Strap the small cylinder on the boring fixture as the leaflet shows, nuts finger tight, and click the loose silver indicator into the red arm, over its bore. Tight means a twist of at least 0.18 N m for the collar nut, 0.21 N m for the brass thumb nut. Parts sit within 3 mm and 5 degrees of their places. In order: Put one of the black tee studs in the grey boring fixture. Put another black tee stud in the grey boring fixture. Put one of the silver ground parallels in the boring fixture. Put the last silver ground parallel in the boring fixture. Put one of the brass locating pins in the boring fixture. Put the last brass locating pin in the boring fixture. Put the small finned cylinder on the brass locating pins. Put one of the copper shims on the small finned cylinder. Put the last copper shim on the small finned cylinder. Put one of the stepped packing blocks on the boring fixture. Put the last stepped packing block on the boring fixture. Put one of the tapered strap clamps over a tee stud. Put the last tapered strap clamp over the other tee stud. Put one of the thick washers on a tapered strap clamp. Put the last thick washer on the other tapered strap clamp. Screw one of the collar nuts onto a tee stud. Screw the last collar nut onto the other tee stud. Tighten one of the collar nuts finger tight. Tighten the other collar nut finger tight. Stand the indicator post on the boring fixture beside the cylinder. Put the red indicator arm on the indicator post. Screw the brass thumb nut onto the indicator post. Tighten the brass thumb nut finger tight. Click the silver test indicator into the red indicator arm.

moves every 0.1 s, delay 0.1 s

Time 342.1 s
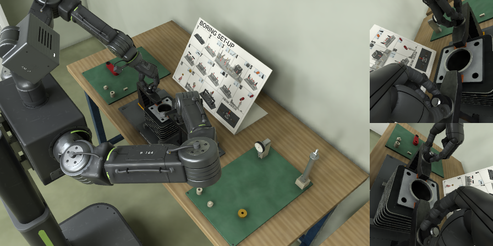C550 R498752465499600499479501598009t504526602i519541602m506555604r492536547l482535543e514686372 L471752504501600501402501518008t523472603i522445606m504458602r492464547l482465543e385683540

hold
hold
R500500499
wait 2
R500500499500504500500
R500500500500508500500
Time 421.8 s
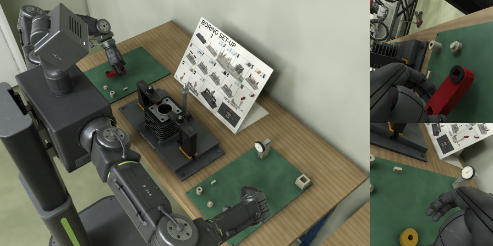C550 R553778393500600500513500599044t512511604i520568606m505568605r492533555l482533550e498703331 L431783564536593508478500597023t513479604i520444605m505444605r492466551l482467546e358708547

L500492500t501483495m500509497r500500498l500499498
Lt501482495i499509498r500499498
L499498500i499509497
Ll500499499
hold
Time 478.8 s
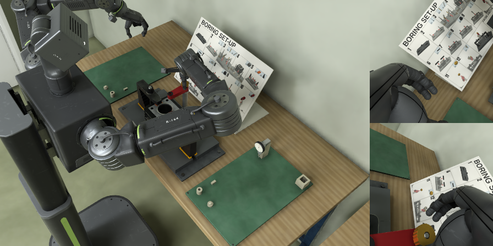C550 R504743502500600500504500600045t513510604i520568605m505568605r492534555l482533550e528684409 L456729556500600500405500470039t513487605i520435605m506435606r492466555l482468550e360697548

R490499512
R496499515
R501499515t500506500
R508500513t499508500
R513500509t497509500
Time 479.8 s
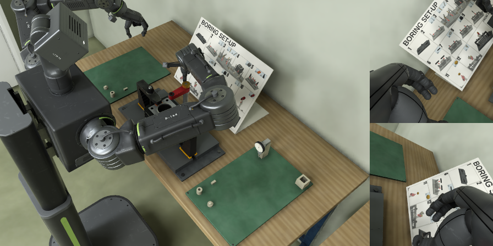C550 R506743508500600500504500600031t515524603i520568605m505568605r492534555l482533550e528685413 L456729556500600500405500470039t513487605i520435605m506435606r492466555l482468550e360697548

R498501481t493487501
R491500484t498487501
R487500488t502488501
R489499489t504492500
R493500489t505496500
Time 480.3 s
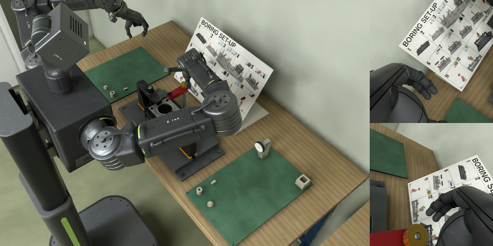C550 R505743502500600500504500600046t506509604i520568605m505568605r492534555l482533550e528684409 L456729556500600500405500470039t513487605i520435605m506435606r492466555l482468550e359697548

R497500488t505498500
R499499488500497500500t504503501i500497500m500497500
R499499491500484500500t502506501i500495500m500496500
R499499494500468500500t501506500m500496500
R500500497500455500500t500505500
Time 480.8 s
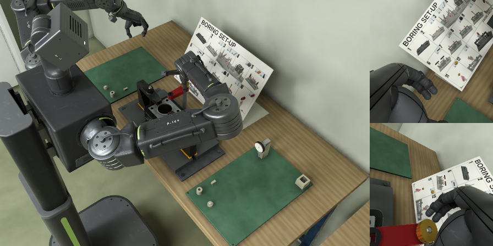C550 R504743499500600500496500600042t512510605i520564605m505565605r492534555l482533550e529685405 L456729556500600500405500470039t513487605i520435605m506435606r492466555l482468550e359697548

R500500498500449500500t500504500
R500499499501446501500t500503500i500498500m500498500
R499499499501448501500t500501500i501500500m501500500
R498498499501461501500t500501500i500501500e499520519
R499499499501476501500t500501500i500501500m500501500
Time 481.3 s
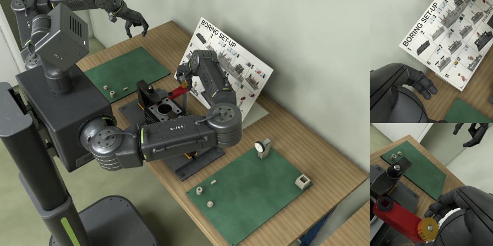C550 R504743498501600499436501577035t513515605i520562605m505563605r492534555l482533550e531697409 L456729556500600500405500470039t513487605i520435605m506435606r492466555l482468550e359697548

R499499499
hold
hold
hold
R500499499500501500500
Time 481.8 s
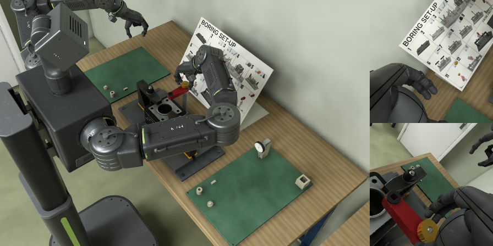C550 R504743498500600500425500567035t513515605i520563605m505563605r492534555l482533550e530698411 L456729556500600500405500470039t513487605i520435605m506435606r492466555l482468550e359697548

R500498500500503499500t500503500i500497500m500498500
Rt500505500i500495500m500495500
R500498500500503500500t500505500i500495500
R500498499500503500500t500505500i500494500m500495500
Rt500504500i500494500m500495500
R500499499501503500500t500499500i500494500m500495500
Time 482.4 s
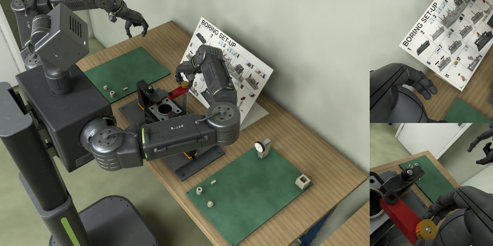C550 R504742499500600500428500569025t513520605i520557606m505558605r492534555l482533550e530697411 L456729556500600500405500470039t513487605i520435605m506435606r492466555l482468550e359697548

R500499499501504500500t500507498i499497499m500498499
R500500499500510500500t502519494i499493497m500494497r500500498l500500498
R500500498500517500500t503530489i498490496m500490495
R500499498500523500500i498487496m499488495r500500497l501500498e500486491
R500499498500526500500t504527490i498486496m499487495l501501498
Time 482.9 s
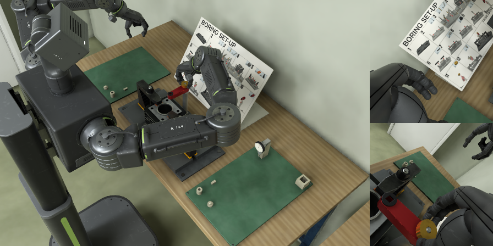C550 R504742499500600500437500577022t512522604i520556605m505557605r492534554l482533548e531695408 L456729556500600500405500470039t513487605i520435605m506435606r492466555l482468550e359697548

R500498499500528500500i498486495r500500498
R500499499501529500500r500500498l500500498
R500499499501529500500r500500498l500500498
R500499499501529500500e495476497
R500499499500529500500t504527490r500500498l500500498
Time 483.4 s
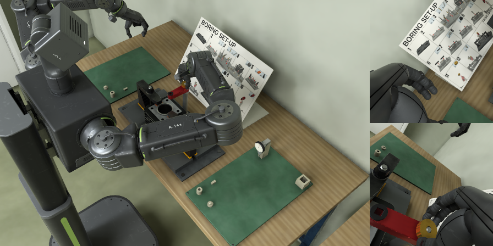C550 R504742499500600500469500595021t512522604i521555605m504556605r492534551l482533545e530687405 L456729556500600500405500470039t513487605i520435605m506435606r492466555l482468550e359697548

R499499499500529500500
R499498499500529500500
R499498498500529500500r500501498l500501499
R500499498500529500500
R500499499501529500500
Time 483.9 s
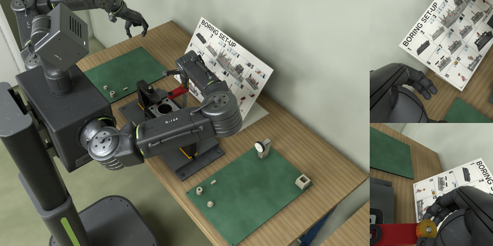C550 R504742499500600499507501600021t512522604i521555605m504556605r492534548l482534543e528680407 L456729556500600500405500470039t513487605i520435605m506435606r492466555l482468550e360697548

R500499499501529500500
R500498499501530500500
R499498499500529500500
R500498499500529500500e492491520
R499499499500529499500
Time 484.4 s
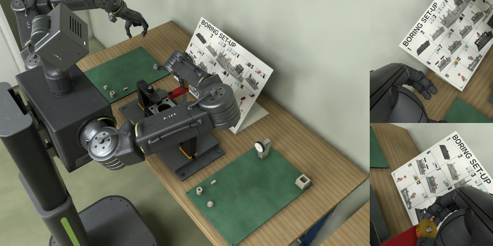C550 R504742499500600500544500590021t512522604i521555605m504556605r492535548l482534543e526678412 L456729556500600500405500470039t513487605i520435605m506435606r492466555l482468550e360697548

R500499498500529499500
R499499498500529499500e486484524
R500498499500528500500e481476524
R500498499500521500500
hold
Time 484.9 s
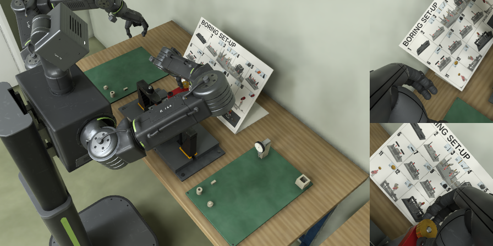C550 R504743499500600500574501567021t512522604i521555605m504556605r492535548l482534543e520672420 L456729556500600500405500470039t513487605i520435605m506435606r492466555l482468550e359697548

hold
hold
hold
hold
hold
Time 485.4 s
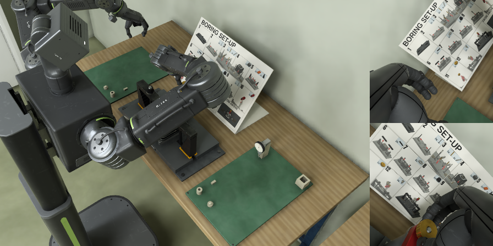C550 R504742499500600499579501561021t512522604i521555605m504556605r492535548l482534543e519671422 L456729556500600500405500470039t513487605i520435605m506435606r492466555l482468550e360697548

hold
hold
R500498498
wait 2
R500498498500498500500t503514496i498493498m501494498
R500498498500496500500t499500500i500499500m500499500
R500498498500495500500t500499500i500501500m500501500
R500498499500491500500t500499500i500501500m499501500
R500499499500477500500t500499500i500502500m500502500e507503484
R500500499500461500500t500498500i500503500m500503500
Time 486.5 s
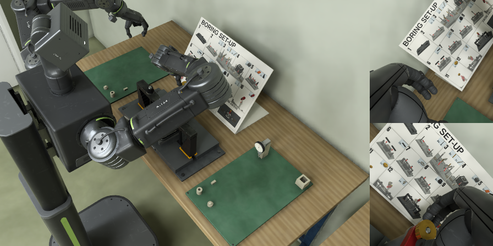C550 R504742499500600499575501566026t512519605i521557605m504558605r492535548l482534543e520671419 L456729556500600500405500470039t513487605i520435605m506435606r492466555l482468550e359697548

R500500498501447500500t500495500i500505500m500506500r500500502l500499503e515510465
R501500498501441500500m501504500r500499503
R501499498501438500500t500497500i499503500l501498503
R501498499501437500500t501500500r500499505l500500504
R500498499502437501500t500501500l500500503
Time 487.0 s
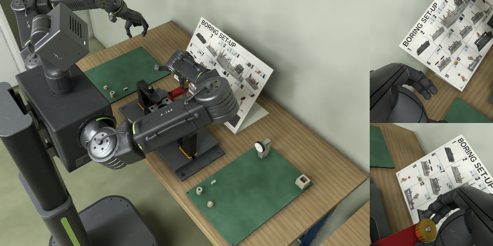C550 R504743498501600498515502599035t512515605i520562605m505563605r492534551l482533546e526676408 L456729556500600500405500470039t513487605i520435605m506435606r492466555l482468550e359697548

R501498500502437501500
R501498500502437502500r500500502l500500502
R500499499502439502500
R498499499502454502500e503532516
R498499499502472502500
